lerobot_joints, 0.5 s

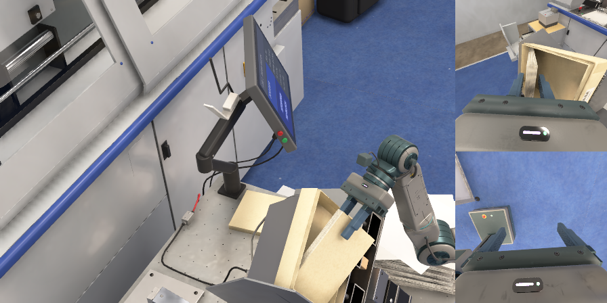R joints 28 108 110 116 -110 21, 353 -530 990, 0 0 -100, 0 -100 0, 110. L joints 99 32 67 -36 -105 -6, 559 710 1257, 30 81 -50, 88 -44 -18, 31. Torso joints 450. Camera 145 1708 2443, 43 -62 -66, -87 -49 -10
{"right_j1.pos": 27.6, "right_j2.pos": 107.7, "right_j3.pos": 110.3, "right_j4.pos": 116.1, "right_j5.pos": -109.9, "right_j6.pos": 20.6, "right_grip.pos": 100, "left_j1.pos": 98.8, "left_j2.pos": 32.1, "left_j3.pos": 67.1, "left_j4.pos": -36.2, "left_j5.pos": -105.0, "left_j6.pos": -5.9, "left_grip.pos": 28, "t1.pos": 449.6}

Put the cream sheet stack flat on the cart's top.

{"right_j1.pos": 27.7, "right_j2.pos": 107.5, "right_j3.pos": 110.3, "right_j4.pos": 116.0, "right_j5.pos": -110.1, "right_j6.pos": 20.6, "right_grip.pos": 100, "left_j1.pos": 99.0, "left_j2.pos": 31.9, "left_j3.pos": 67.0, "left_j4.pos": -36.4, "left_j5.pos": -105.0, "left_j6.pos": -6.0, "left_grip.pos": 0, "t1.pos": 449.6}
